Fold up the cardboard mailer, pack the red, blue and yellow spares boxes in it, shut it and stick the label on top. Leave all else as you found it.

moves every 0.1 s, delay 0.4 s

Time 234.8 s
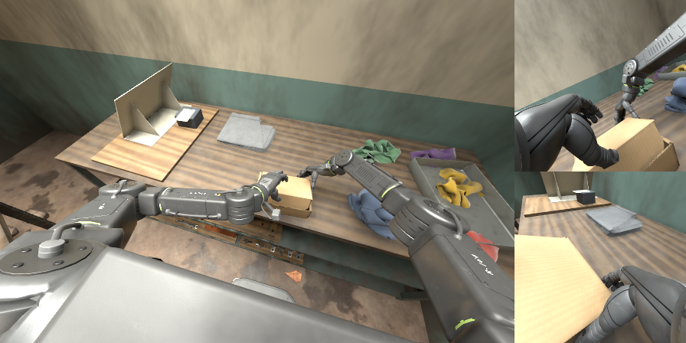C553 R548657354459581457462528588081t514487602i518589604m503589605r490590602l476588586e584588284 L518623326547586521469538413054t513494604i517427605m503427605r489427602l477425592e414599301 E515553

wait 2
Rt489516502
L501500500
hold
Rt488516502
Rt488517502
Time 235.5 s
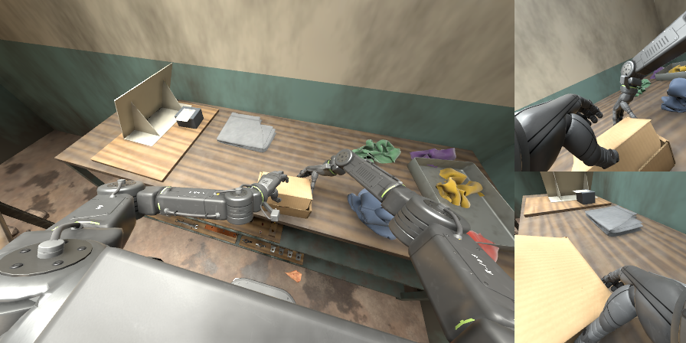C553 R548657354459581457462528588081t514488603i518589604m503589605r490590602l476588586e584588284 L518623326547586519467538413054t513494604i517427605m503427605r489427602l477425592e413598301 E515553

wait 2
L510509494507500500500
Rt488518503 L519518489515500500500
L526529486520500500500
Rt488519503 L527535488521498500500e529532480
L524537496517494500500e531529481
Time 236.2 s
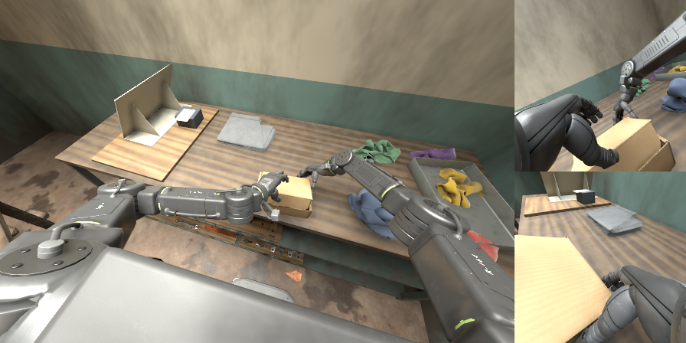C553 R548657354459581457462528588081t513488603i518589604m503589605r490590602l476588586e584588284 L518623326547586520467538414054t513494604i517427605m503427605r489427602l477425592e414599301 E515553

L521536506512491499500e532525484
Rt489518502 L516531514507491499500e528517489
L513524519503493499500e522510496
Rt488518502 L509514522
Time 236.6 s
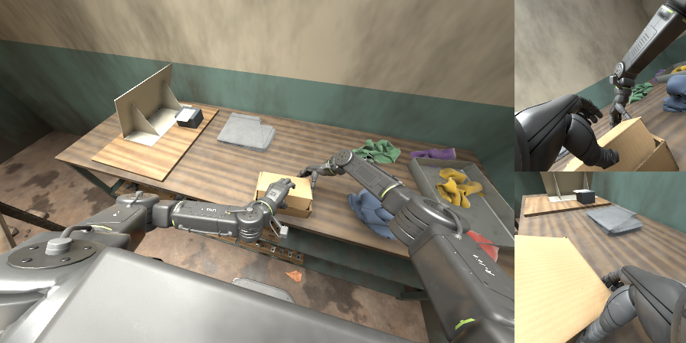C553 R548657354460581457462528588081t513488603i518589604m503589605r490590602l476588586e584588284 L525631323547581536467553422054t513494604i517427605m503427605r489427602l477425592e421608297 E515553

Rt487519502 L506505522
L504493519
L502483516
L503475516498500501500
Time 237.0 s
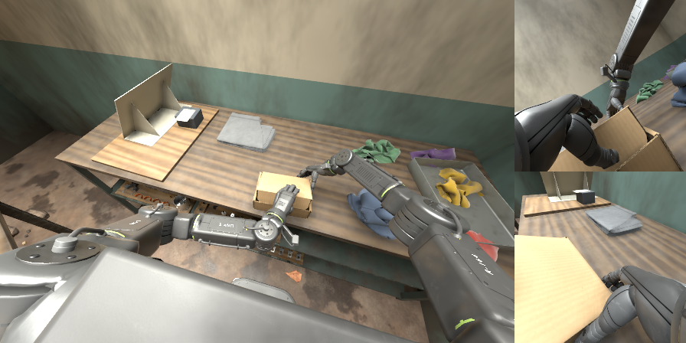C553 R548657354459581457462528588081t514489603i518589604m503589605r490590602l476588586e583588284 L531642327543576549475562426054t513494604i517427605m503427605r489427602l477425592e431614293 E515553

L503472517496500502500t499496501e502487517
L504471519494500502500t499495501e503484520
L504472520492500502500t498493501
Rt487519502 L504473521491500502500
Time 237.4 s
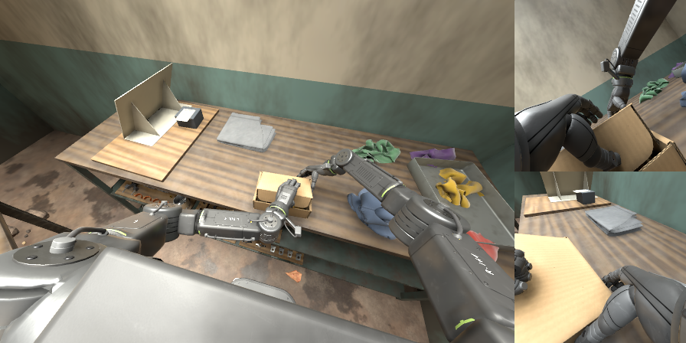C553 R548656354459581457462528588081t513489603i518589604m503589605r490590602l476588586e584588285 L533641334543576549476562425058t513498604i517427605m503427605r489427602l477425592e433613295 E515553

L503474517491500500500t498492500
L499475506493500495500
L494475492495500491500t499493500
L490472481498500490500e485499497
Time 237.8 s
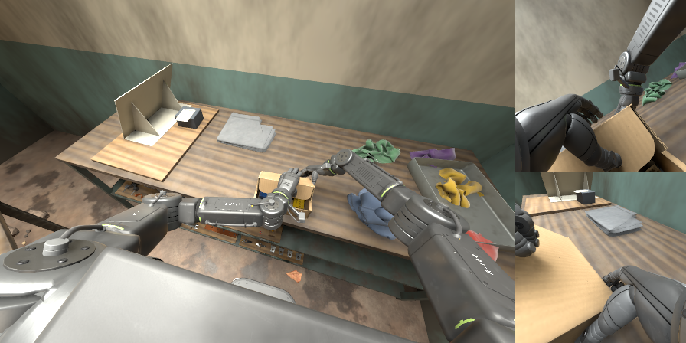C553 R548656354459581457462528588081t513489603i518589604m503589605r490590602l476588586e583588285 L534632340541580544475557421059t513498605i517427605m503427605r489427602l477425592e434609301 E515553

L486469474501499491500t499496500e483500495
L479473468505499490500e477504488
L473481462507500488500t500502500e469508478
L467493457509502488500t501504500e460508471
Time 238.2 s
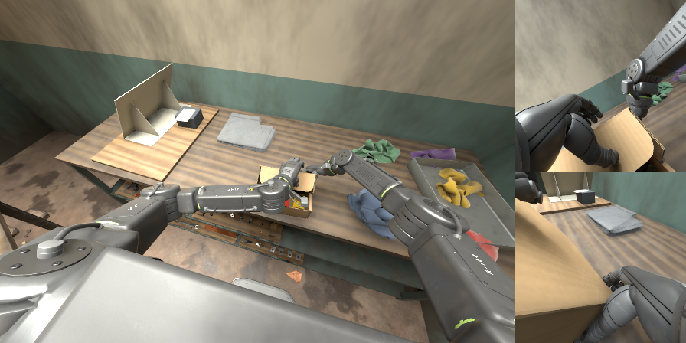C553 R548657354459581457462528588081t513489603i518589604m503589605r490590602l476588586e583588284 L534624342544582537477550416054t512493605i517427605m503427605r489427602l477425592e433606304 E515553

Rt486519502 L465504455510504490500t501505500e455505467
L465517456510507494500
L468525461510509498500
Rt487519502 L478522472
